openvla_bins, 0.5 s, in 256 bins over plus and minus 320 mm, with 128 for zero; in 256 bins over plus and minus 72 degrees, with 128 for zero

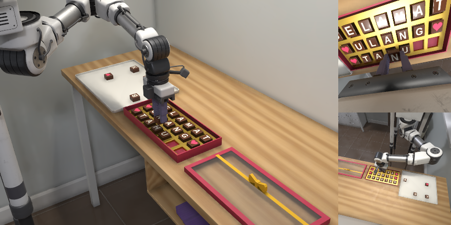R -27 11 1269, 5 87 49, 52 40 -75, 29. Base. Camera 706, -4 -87 -50

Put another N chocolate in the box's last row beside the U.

140 143 109 128 128 128 63 128 128 128
